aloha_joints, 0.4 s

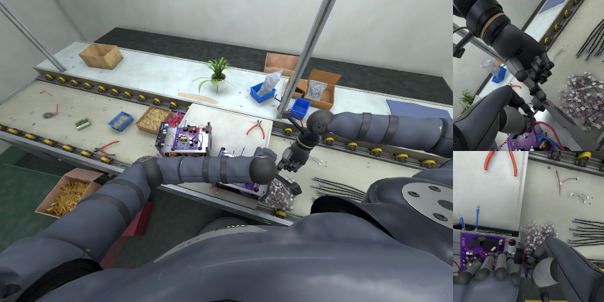R joints 62 82 -90 127 91 -68 101, 290 -250 201, -43 72 -55, 24 -49 -84, 0, tips 11 43 122, 19 52 126, 6 44 68, -10 42 60, -21 40 55. L joints 51 -8 -93 103 18 -88 57, 321 -205 183, 9 9 -99, -69 73 0, 0, tips 15 -39 125, 16 -54 126, 6 -45 64, -10 -41 57, -22 -41 52. Torso joints 760. Base. Head -13 60. Camera 115 -16 730, 49 -11 -86, -23 -97 0
[0.897, -0.137, -1.616, 1.800, 0.310, -1.529, 0.986, 0.00, 0.015, -0.039, 0.125, 0.016, -0.054, 0.126, 0.006, -0.045, 0.064, -0.010, -0.041, 0.057, -0.022, -0.041, 0.052, 1.083, 1.431, -1.566, 2.208, 1.588, -1.184, 1.771, 0.00, 0.011, 0.043, 0.122, 0.019, 0.052, 0.126, 0.006, 0.044, 0.068, -0.010, 0.042, 0.060, -0.021, 0.040, 0.055, 0.760, 0.000, 0.000, 0.000, -0.229, 1.041]

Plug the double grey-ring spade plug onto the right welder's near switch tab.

[0.892, -0.150, -1.620, 1.791, 0.306, -1.527, 0.990, 0.00, 0.018, -0.067, 0.111, 0.022, -0.026, 0.112, 0.006, -0.045, 0.063, -0.011, -0.042, 0.056, -0.022, -0.042, 0.051, 1.084, 1.416, -1.564, 2.205, 1.587, -1.183, 1.781, 0.00, 0.013, 0.044, 0.122, 0.019, 0.051, 0.126, 0.006, 0.044, 0.067, -0.010, 0.042, 0.060, -0.021, 0.040, 0.054, 0.760, 0.000, 0.000, 0.000, -0.228, 1.041]
